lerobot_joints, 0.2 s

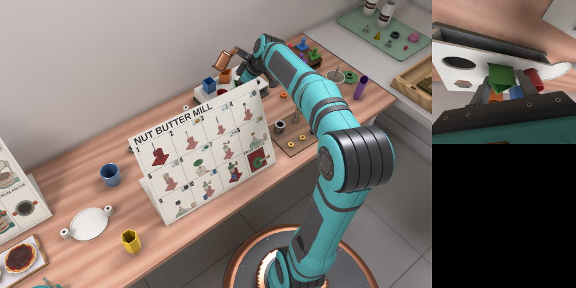R joints 35 -3 113 25 57 -68, 599 -277 87, 40 15 -90, -37 93 0, 55. Base. Camera -11 463 1006, 42 -43 -80, -72 -70 0
{"j1.pos": 34.8, "j2.pos": -3.1, "j3.pos": 113.1, "j4.pos": 25.0, "j5.pos": 57.5, "j6.pos": -67.9, "grip.pos": 50, "forward.pos": 0.0, "left.pos": 0.0, "turn_left.pos": 0.0}

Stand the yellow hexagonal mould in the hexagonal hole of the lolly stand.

{"j1.pos": 34.8, "j2.pos": -3.2, "j3.pos": 112.7, "j4.pos": 24.9, "j5.pos": 57.9, "j6.pos": -67.6, "grip.pos": 50, "forward.pos": 0.0, "left.pos": -0.2, "turn_left.pos": 0.0}
